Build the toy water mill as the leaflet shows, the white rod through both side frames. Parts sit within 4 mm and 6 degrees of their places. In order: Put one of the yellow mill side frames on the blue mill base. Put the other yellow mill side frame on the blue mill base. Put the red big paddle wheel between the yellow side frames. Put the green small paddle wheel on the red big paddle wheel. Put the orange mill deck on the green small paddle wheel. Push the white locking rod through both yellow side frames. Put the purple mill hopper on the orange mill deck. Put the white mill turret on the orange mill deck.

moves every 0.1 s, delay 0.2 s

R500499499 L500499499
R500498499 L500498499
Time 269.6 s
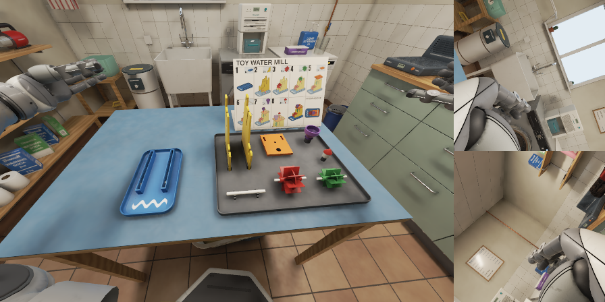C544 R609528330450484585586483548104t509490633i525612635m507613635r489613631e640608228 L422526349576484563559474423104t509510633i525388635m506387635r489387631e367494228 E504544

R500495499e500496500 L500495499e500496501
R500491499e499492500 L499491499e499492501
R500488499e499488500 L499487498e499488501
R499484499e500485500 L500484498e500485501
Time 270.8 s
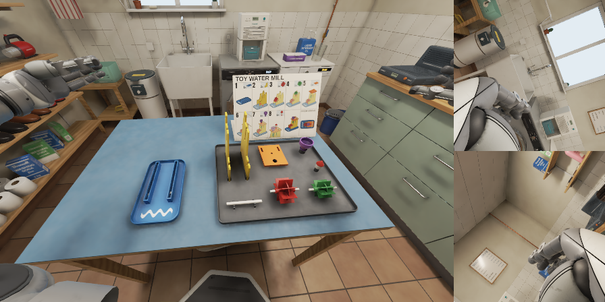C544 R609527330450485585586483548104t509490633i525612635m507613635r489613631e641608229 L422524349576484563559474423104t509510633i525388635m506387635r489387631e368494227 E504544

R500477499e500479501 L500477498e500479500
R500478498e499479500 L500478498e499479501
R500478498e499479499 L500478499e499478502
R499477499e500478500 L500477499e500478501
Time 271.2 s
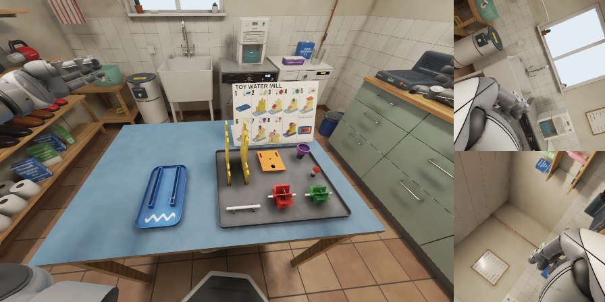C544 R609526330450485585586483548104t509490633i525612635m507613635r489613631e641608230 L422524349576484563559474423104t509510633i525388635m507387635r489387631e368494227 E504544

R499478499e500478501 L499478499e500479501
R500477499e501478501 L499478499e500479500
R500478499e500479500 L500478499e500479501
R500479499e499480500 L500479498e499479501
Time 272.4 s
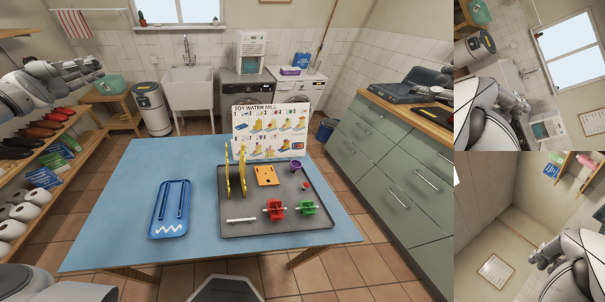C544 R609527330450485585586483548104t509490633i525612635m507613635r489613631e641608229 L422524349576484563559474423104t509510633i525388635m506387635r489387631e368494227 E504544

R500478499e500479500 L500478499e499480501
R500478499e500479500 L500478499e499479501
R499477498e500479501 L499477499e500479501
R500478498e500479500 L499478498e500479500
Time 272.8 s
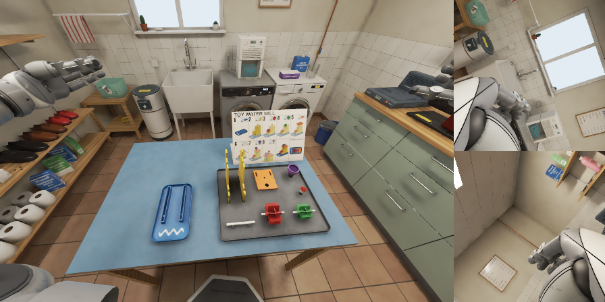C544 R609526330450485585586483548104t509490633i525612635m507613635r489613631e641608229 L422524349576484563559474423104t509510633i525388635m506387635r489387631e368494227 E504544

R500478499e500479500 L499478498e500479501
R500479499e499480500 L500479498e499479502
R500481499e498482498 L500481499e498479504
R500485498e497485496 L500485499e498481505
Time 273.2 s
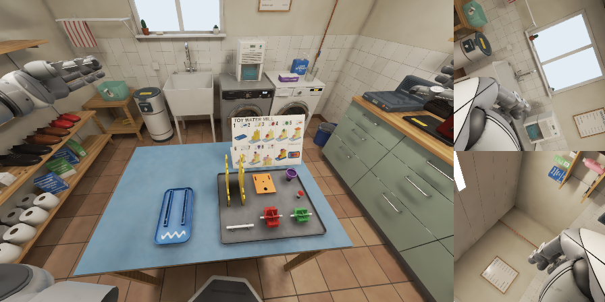C544 R609526330450485585586483548104t509490633i525612635m507613635r489613631e641607229 L422524349576484563559474423104t509510633i525388635m506387635r489387631e368493227 E504544

R499489498e498489497 L499489499e499487503
R499493499e500494500 L499493498e499494501
hold
hold
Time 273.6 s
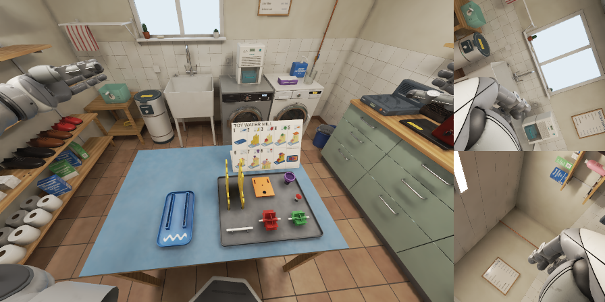C544 R609528330450485585586483548104t509490633i525612635m507613635r489613631e640609228 L422526349576484563559474423104t509510633i525388635m506387635r489387631e367494228 E504544

hold
B498500504
R500499498 B492499515
B484498529
B477497541
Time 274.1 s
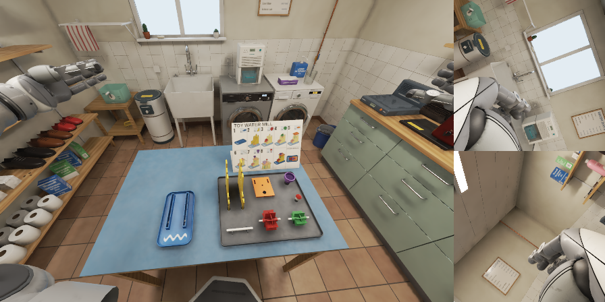C544 R609528330450485585586483548104t509490633i525612635m507613635r489613631e640608228 L422526349576484563559474423104t509510633i525388635m506387635r489387631e367494228 E504544

B471495553
B466494563
B463494570
B460493575
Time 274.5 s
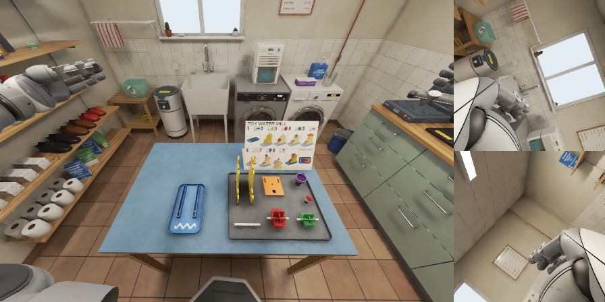C544 R609528330450485585586483548104t509490633i525612635m507613635r489613631e640608227 L422526348576484563559474423104t509510633i525388635m506387635r489387631e368493226 E504544

B459492577
B459492577
L502498498 B460493574
B463494567
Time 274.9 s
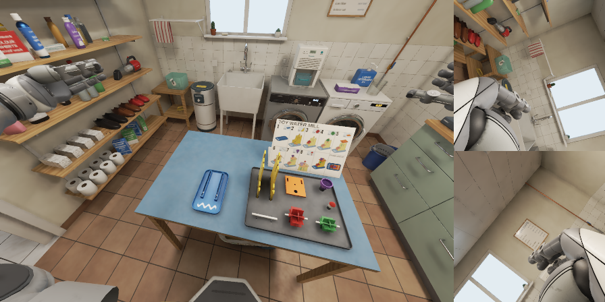C544 R609528330450485585586483548104t509490633i525612635m507613635r489613631e640608230 L422526349576484563559474423104t509510633i525388635m506387635r489387631e367494222 E504544

B468495559
B474496550
B480497538
B487498524
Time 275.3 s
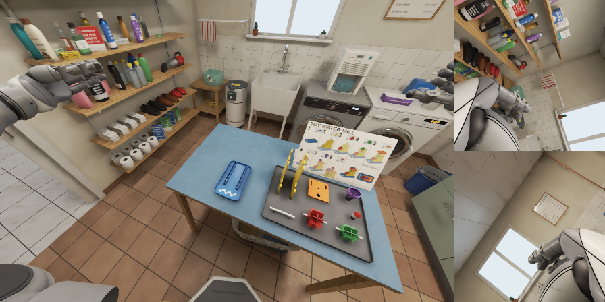C544 R609528331450484585586482548104t509490633i525612635m507613635r489613631e640608229 L422526349576484563559474423104t509510633i525388635m506387635r489387631e367494230 E504544

hold
hold
hold
hold
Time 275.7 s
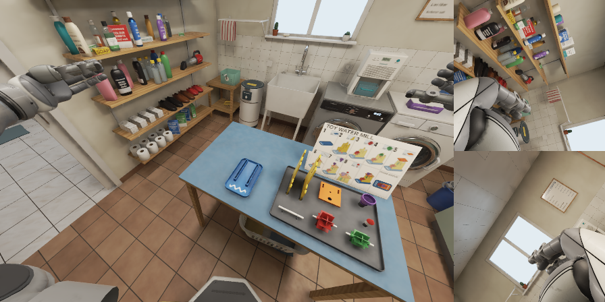C544 R609528331450484585586483548104t509490633i525612635m507613635r489613631e640608229 L422526349576484563559474423104t509510633i525388635m506387635r489387631e367494229 E504544

hold
hold
hold
hold
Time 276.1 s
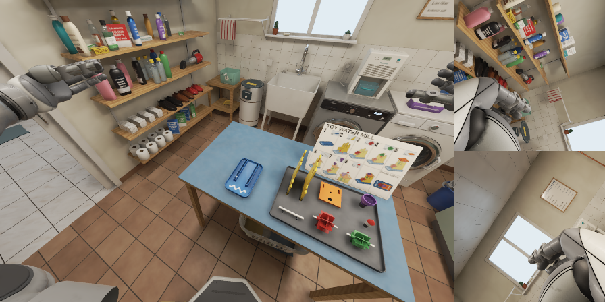C544 R609528330450485585586483548104t509490633i525612635m507613635r489613631e640608228 L422526349576484563559474423104t509510633i525388635m506387635r489387631e367494228 E504544

hold
E498500
E481498
E452494
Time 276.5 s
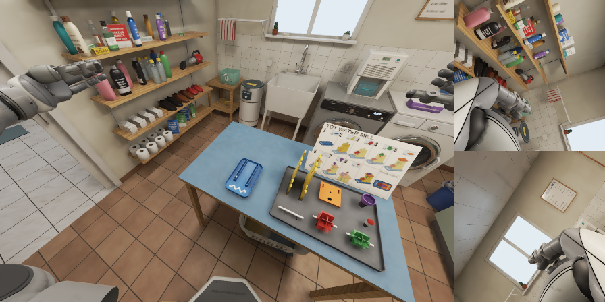C544 R609528330450485585586483548104t509490633i525612635m507613635r489613631e640608228 L422526349576484563559474423104t509510633i525388635m506387635r489387631e367494229 E504544

E421490
E402488
E403489
E426491
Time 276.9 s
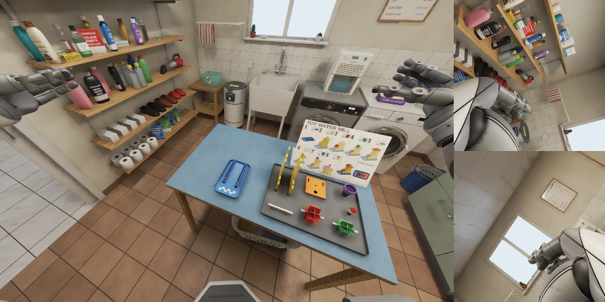C543 R592529345437485576578483560104t509490633i525612635m507613635r489613631e638609249 L404526335565484574570474433104t509510633i525388635m506387635r489387631e369494207 E495543

hold
hold
hold
hold
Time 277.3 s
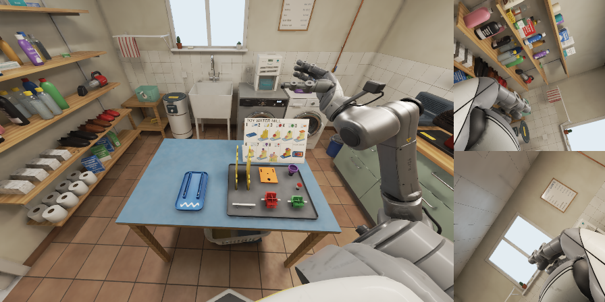C541 R547530369415485550553483583104t509490633i525612635m507613635r489613631e623609294 L374527296536484592588474461104t509510633i525388635m506387635r489387631e384495163 E476541

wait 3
R500499498
R497499497500498501500
R492499494499495502500
R486498491498491503500
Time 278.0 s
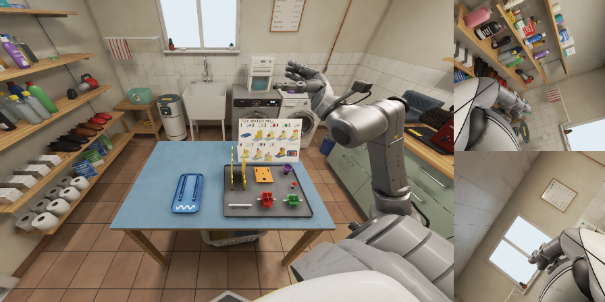C541 R544530370414484548551483585104t509490633i525612635m507613635r489613631e621610297 L373527293534484593589474463104t509510633i525388635m506387635r489387631e385495161 E474541

R481497487498488504500
R476496484497484506500
R472494479495480509500
R471491475494477511500e499495509
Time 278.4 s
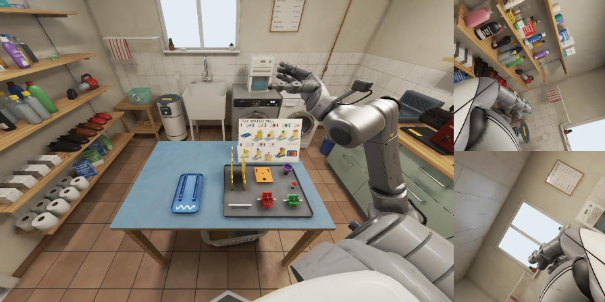C541 R537529365409481536539488591104t509490633i525612635m507613635r489613631e621609298 L373527293534484593589474463104t509510633i525388635m506387635r489387631e385495161 E474541

R472489472493475512500e500493509
R474486469490473514500e499493510
R477482468488471516500e497493511
R482479469486470518500e497492512
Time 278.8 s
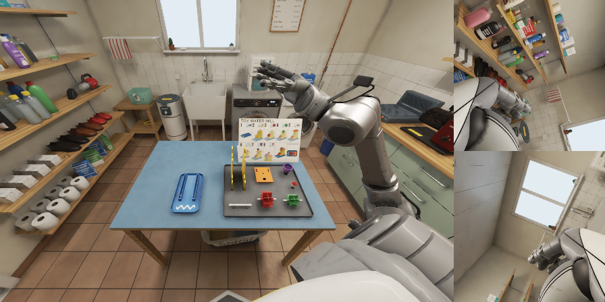C541 R524524354406468507507501600104t509490633i525612635m507613635r489613631e620607302 L373527293534484593589474463104t509510633i525388635m506387635r489387631e385495161 E474541

R487475473483469520500e497492513
R494472479479469521500e496492514
R500470488475469523500e494493514
R504471500471471523500e493494515
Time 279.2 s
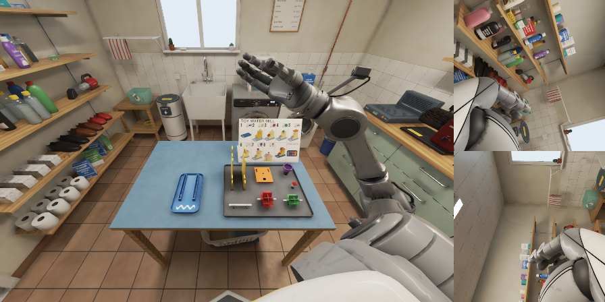C541 R518514341421442479462520590104t509490633i525612635m507613635r489613631e619604307 L373527293534484593589474463104t509510633i525388635m506387635r489387631e385495161 E474541

R506473514467473523500e492493516
R507478529464475523500e492493515
R505486543460478522500e493492515
R501497556456481520500e494490514
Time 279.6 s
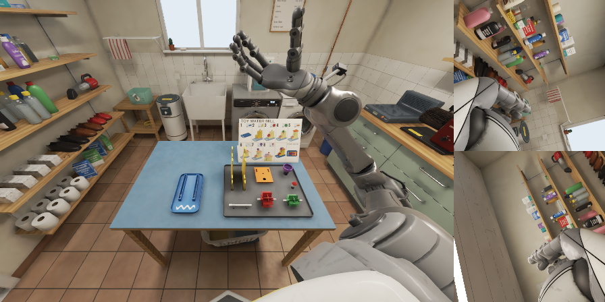C541 R520501344454413486422533554104t509490633i525612635m507613635r489613631e617600313 L373527293534484593589474463104t509510633i525388635m506387635r489387631e385495161 E474541

R497510564453484517500
R491526570451487514500
R486541571449490512500e495487513
R481556569448492509500e496487512
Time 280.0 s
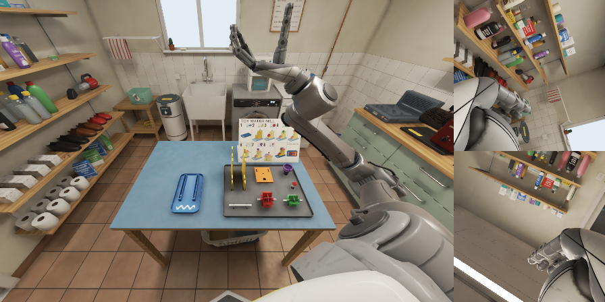C541 R521502370476410536405529509104t509490633i525612635m506613635r489613631e615596319 L373527293534484593589474463104t509510633i525388635m506387635r489387631e386495160 E474541

R478571562448494504500e497485511
R478582551448497501500e499484511
R479591538449498498500e499484510
R483595525450499496500e499483510
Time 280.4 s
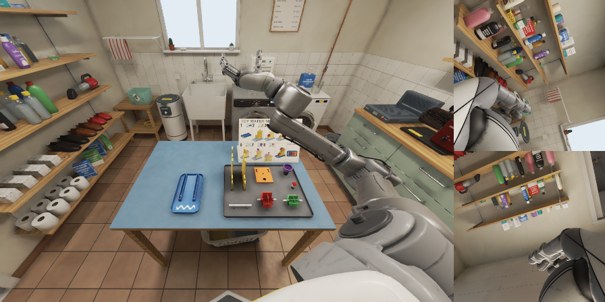C541 R513529401478453586403514482104t509490633i525612635m506613635r489613631e613592324 L373527293534484593589474463104t509510633i525388635m506387635r489387631e386495160 E474541

R487594513452500494500e499482510
R492589502454502493500e497482511
R496577494457503493500e497481511
R500562489460504494500
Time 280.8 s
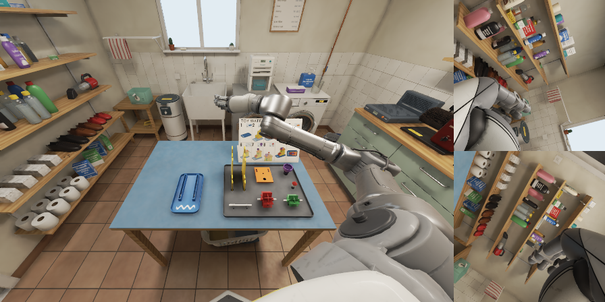C541 R505571411477519595403504476104t509490633i525612635m506613635r489613631e612587327 L373527293534484593589474463104t509510633i525388635m506387635r489387631e386495160 E474541

R502548487464505495500
R503536485467506496500
R504526484471506497500e495484510
R504518484475505497500e496483509
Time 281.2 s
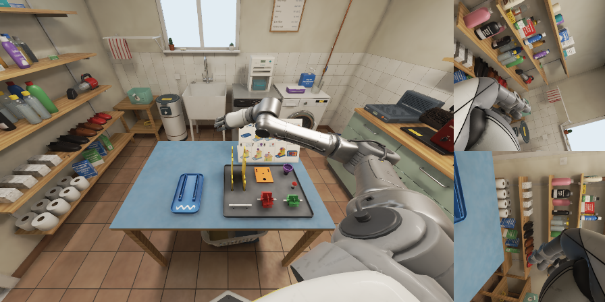C541 R506599406486568572402500482104t509490633i525612635m506613635r489613631e610581331 L373527293534484593589474463104t509510633i525388635m506387635r489387631e386495160 E474541

R504513486479505497500e495487508
R504509487483504497500e494491507
R503506489487503498500e496493505
R502503492490503498500
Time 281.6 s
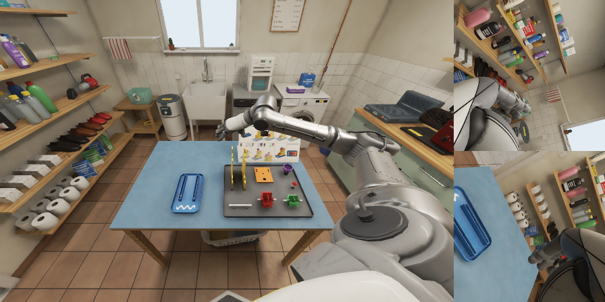C541 R508608399495589545400499490104t509490633i525612635m506613635r489613631e609575335 L373527293534484593589474463104t509510633i525388635m506387635r489387631e386495160 E474541

R501502495494502499500
R501500497
hold
hold
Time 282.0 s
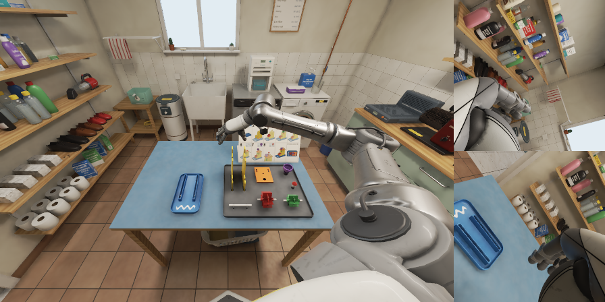C541 R508610396498594534400500494104t509490633i525612635m506613635r489613631e608572336 L373527293534484593589474463104t509510633i525388635m506387635r489387631e386495160 E474541

hold
hold
hold
R500498498
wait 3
R501508502t500502501i500497501m500497500r500497500
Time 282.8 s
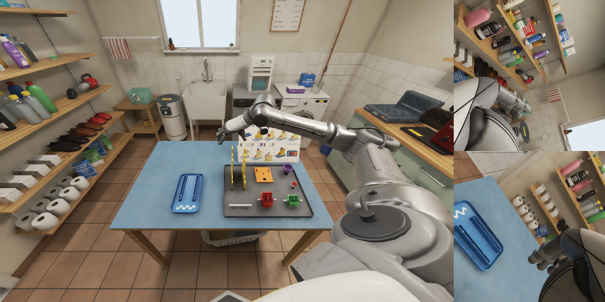C541 R508609395498594534400500494104t509490633i525612635m506613635r489613631e608572336 L373527293534484593589474463104t509510633i525388635m506387635r489387631e386495160 E474541

R502518506t501506501i500494501m500494500r500494500
R502527509t501509500i500491500m500491500r500491500
R502531511t502510500i500491499m500490500r500490500
R501534511t502510500i500491499m500489500r500490500
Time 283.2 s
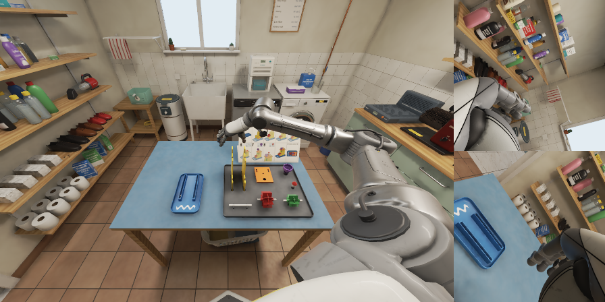C541 R508613397498594534400500493100t509493634i525609636m506610635r489610631e607574336 L373527293534484593589474463104t509510633i525388635m506387635r489387631e386495160 E474541

R502534511t502510500i500491500m500489500r500490500
R502532510t502510500i500490500m500489500r500489500
R502530510t502510500i500489500m500490500r500489500
R501527508t502510500i500489500m500490500r500489500
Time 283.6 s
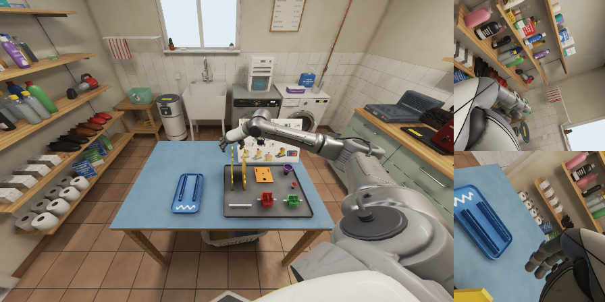C541 R509627402498594534400500493074t511506634i525596635m506596635r489597631e604581336 L373527293534484593589474463104t509510633i525388635m506387635r489387631e386495160 E474541

R501523505t502510500i500489500m500489500r500490500
R500517503t501509500i500490500m500489500r500489500
R501514503500501500500t501509500i500490500m500489500r500490500
R501513502t501508500i500495500m500495500r500495500
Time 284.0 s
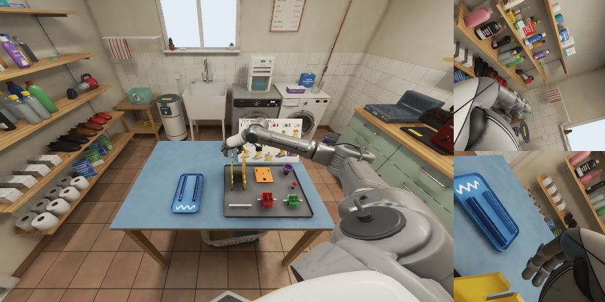C541 R509640406498594534400500493044t514520634i525580635m506580635r489581631e601587335 L373527292534484593589474463104t509510633i525388635m506387635r489387631e386495160 E474541

R501513502t500502500i500496500m500497500r500497500
R500512502t500502500m500499500
R500511501m500498500
R501506500t500508498i500496499m500497499
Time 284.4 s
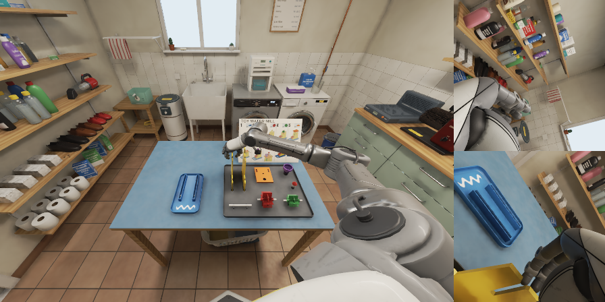C541 R509646407498594534400500494029t515527634i525572635m506573635r489573631e599590335 L373527292534484593589474463104t509510633i525388635m506387635r489387631e386495160 E474541

R501501499t500501500i501500500m501500500
Rt500502500i500499500m500499500
Rt500498501i500502500m500501500
Ri500499500m500499500r500498500
Rt500502500i500496500m500495500r500495500
